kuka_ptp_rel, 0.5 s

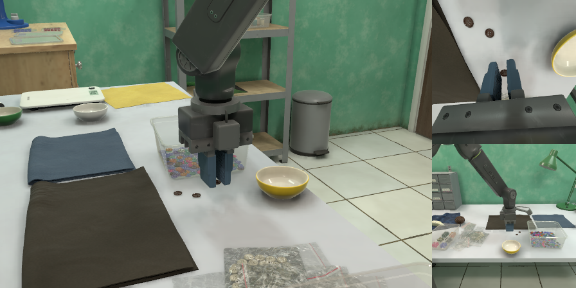R joints -37 55 87 0 37 34, 427 265 54, 1 1 -100, 7 -100 -1, 13. Camera -156 472 334, 88 -32 -35, -34 -94 -1

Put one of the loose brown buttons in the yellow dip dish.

PTP_REL {A1 9.43, A2 -5.78, A3 11.75, A4 -0.23, A5 -6.73, A6 -15.31}
GRIP(0.0)
